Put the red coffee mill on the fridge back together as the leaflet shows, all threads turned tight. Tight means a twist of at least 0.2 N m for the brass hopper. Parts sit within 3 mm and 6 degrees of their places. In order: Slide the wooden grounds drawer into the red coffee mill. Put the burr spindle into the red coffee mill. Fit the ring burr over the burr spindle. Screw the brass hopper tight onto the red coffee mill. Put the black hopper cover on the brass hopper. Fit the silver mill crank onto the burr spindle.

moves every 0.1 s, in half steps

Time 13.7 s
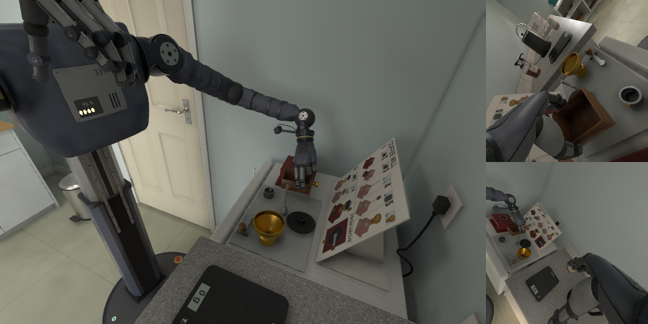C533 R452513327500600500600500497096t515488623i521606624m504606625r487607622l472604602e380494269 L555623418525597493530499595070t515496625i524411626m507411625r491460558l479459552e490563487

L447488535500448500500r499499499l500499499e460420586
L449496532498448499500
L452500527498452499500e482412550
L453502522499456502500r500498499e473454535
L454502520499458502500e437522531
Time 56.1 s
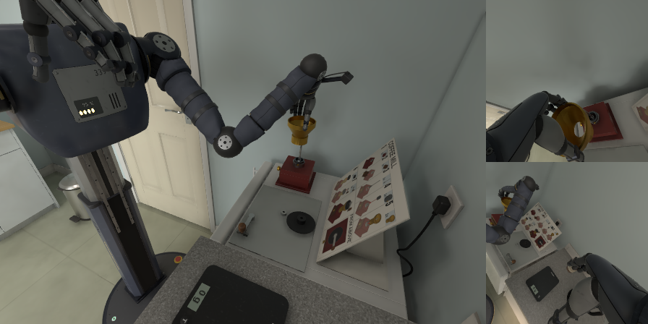C533 R452513327500600500600500497096t515488623i521606624m504606625r487607622l472604602e380494269 L555577441500600499490499401093t514506625i522399625m505398626r488401622l472403606e490577401

L537496573503460499500
L532502565500464500500
L528504556500468500500
L518502535501480498500
L506498513501492498500
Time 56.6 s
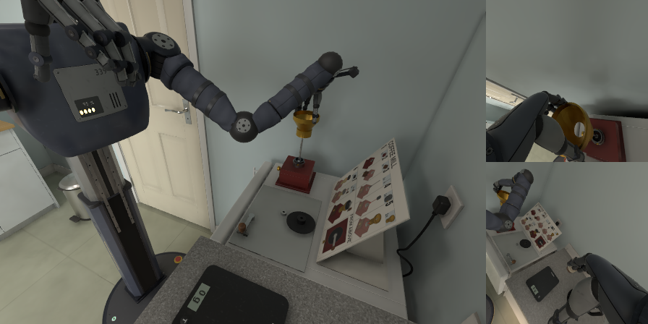C533 R452513328500600500600500497096t515488623i521606624m504606625r487607622l472604602e380494269 L563578457499600500521500402093t514506625i522399625m504398625r488401622l472403606e502568409

Lt502461501
hold
hold
hold
L499522502499500502500
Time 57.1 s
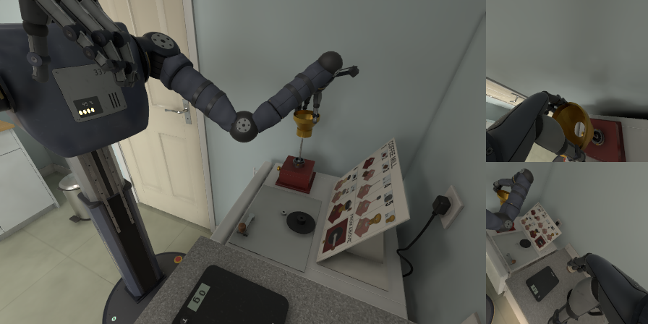C533 R452513327500600500600500497096t515488623i521606624m504606625r487607622l472604602e380494269 L563578458500600500522500402093t516506625i522399625m504398625r488402622l472403606e502568409

L498546503497500505500
L497566501
L498578499
L498582499
L500580500
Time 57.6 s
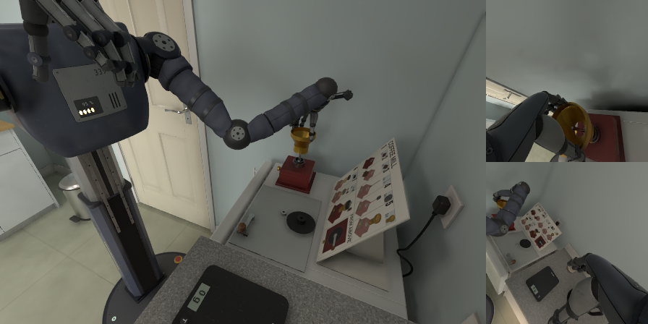C533 R452513327500600500600500497096t515488623i521606624m504606625r487607622l472604602e380494269 L563598458497600499522499402093t516506625i522399625m504398625r488402622l472403606e497575410

L500564500
L497546501
L498528499
L498518499
L500514500
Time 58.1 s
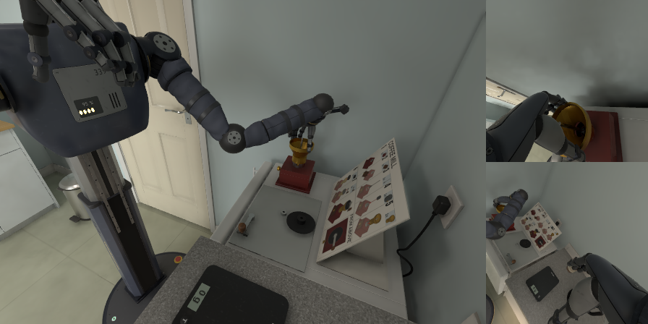C533 R452513327500600500600500497096t515488623i521606624m504606625r487607622l472604602e380494269 L563608458498600499522499402093t516506625i522399625m504398625r488402622l472403606e494579410

L500512500
L500510500
L500510500t499461501i498522502
L499506502
hold
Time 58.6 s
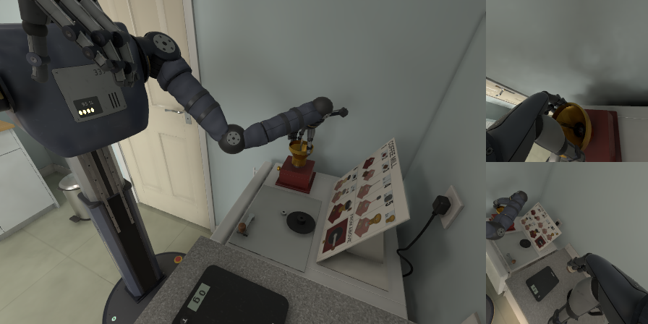C533 R451513327500600500600500497096t515488623i521606624m504606625r487607622l472604602e380494269 L563611458498600498522499402092t515506625i521400625m504398625r488402622l472403606e493580411

hold
L500502500500504500500t500464502i498519503r501505501
L500502500500512500500t500469503i498517503m501510501
L500502500500532500500t499472503i498516503r501504500
L501502498500554500500t499474503i499514503m501509501r501503500
L499502497500578500500t499475503i499513502m501508500
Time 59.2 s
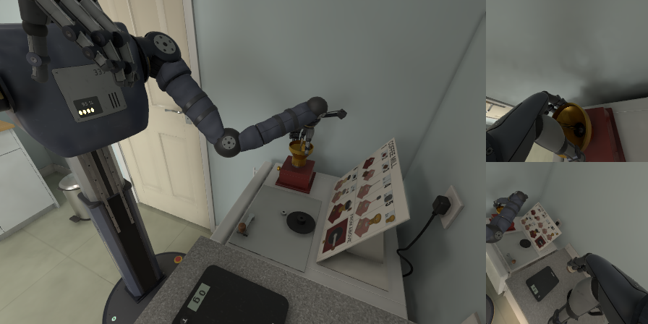C533 R451513327500600500600500497096t515488623i521606624m504606625r487607622l472604602e380494269 L563611458497600499498499400094t515508624i521400626m504399626r487402622l472403606e488584411

L498504496500594500500t499476503i499512502m501507500r501503500
L498504499500600500500t499477503e438560565
L498502499501602498500t499478503i499511502e438566627
L497504501498604499500m501506500r501504501e444550666
L494504501497606501500e456526647
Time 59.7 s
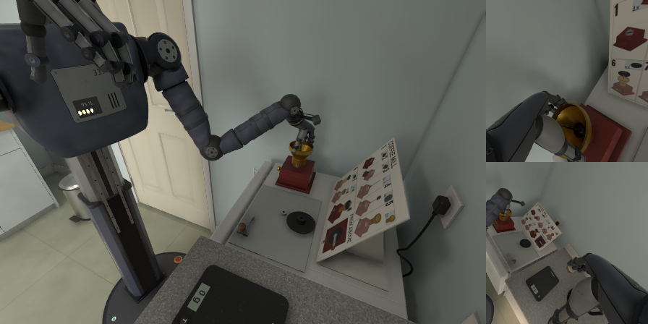C533 R451513327500600500600500497096t515488623i521606624m504606625r487607622l472604602e380494269 L562611456498600502419499442094t515509624i521400626m504399625r488403622l472403606e472598434

L494504501500606500500i499510502r501503500
L494504501498604499500t497478503r501502500
L496504502498600499500
L495504504498594499500m500506501r501503500
L497504505498578499500
